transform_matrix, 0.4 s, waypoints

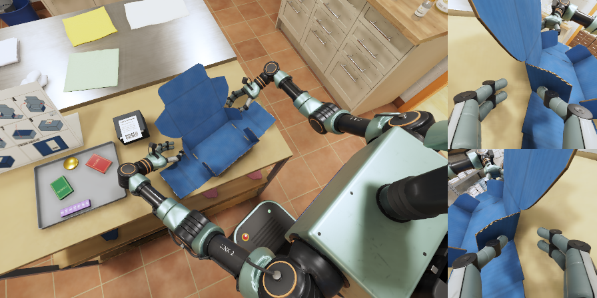R 613 -182 924, 16 87 -48, 91 -31 -27, 48, tips 0 -33 146, 12 32 147, -12 32 146. L 629 146 923, 8 -88 -48, -94 -23 27, 48, tips 0 33 146, 12 -32 147, -12 -33 146. Base. Camera 223 277 1780, 28 -30 -91, -69 -72 2
right matrix: 0.380 0.912 0.155 0.613 0.393 -0.311 0.866 -0.182 0.838 -0.268 -0.476 0.924; gripper: 0.048; thumb: 0.000 -0.033 0.146; index: 0.012 0.032 0.147; middle: -0.012 0.032 0.146
left matrix: 0.344 -0.936 0.075 0.629 -0.425 -0.227 -0.877 0.146 0.837 0.270 -0.475 0.923; gripper: 0.048; thumb: 0.000 0.033 0.146; index: 0.012 -0.032 0.147; middle: -0.012 -0.033 0.146
base: 0.000 0.000 0.000

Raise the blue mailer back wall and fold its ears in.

right matrix: 0.375 0.913 0.157 0.607 0.370 -0.303 0.878 -0.137 0.850 -0.272 -0.452 0.930
left matrix: 0.339 -0.938 0.080 0.618 -0.400 -0.221 -0.889 0.103 0.852 0.269 -0.450 0.929; gripper: 0.049
